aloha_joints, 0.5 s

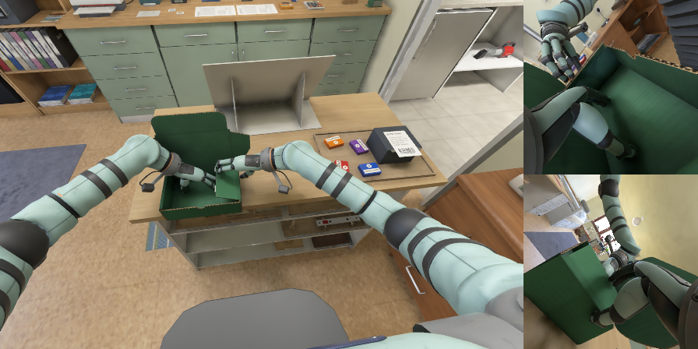R joints 37 26 -39 85 103 -47 -59, 493 20 941, 31 49 -82, 0 86 51, 60, tips 13 4 104, 17 77 105, 4 75 105. L joints 49 37 -50 72 114 -75 -45, 495 125 873, 1 -2 -100, 2 100 -2, 81, tips 13 7 103, 18 -89 104, 3 -90 105. Torso joints 329. Base. Head -8 50. Camera 92 -10 1451, 60 -9 -79, -14 -99 1
[0.852, 0.649, -0.878, 1.249, 1.991, -1.303, -0.786, 1.00, 0.013, 0.007, 0.103, 0.018, -0.089, 0.104, 0.003, -0.090, 0.105, 0.648, 0.451, -0.682, 1.484, 1.805, -0.818, -1.023, 0.74, 0.013, 0.004, 0.104, 0.017, 0.077, 0.105, 0.004, 0.075, 0.105, 0.329, 0.000, 0.000, 0.000, -0.138, 0.871]

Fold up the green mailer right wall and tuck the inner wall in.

[0.853, 0.640, -0.886, 1.234, 1.987, -1.307, -0.788, 1.00, 0.013, 0.006, 0.103, 0.018, -0.089, 0.104, 0.005, -0.089, 0.107, 0.637, 0.437, -0.687, 1.463, 1.768, -0.796, -1.053, 0.65, 0.013, 0.009, 0.104, 0.018, 0.073, 0.105, 0.004, 0.072, 0.105, 0.328, 0.000, 0.000, 0.000, -0.137, 0.870]
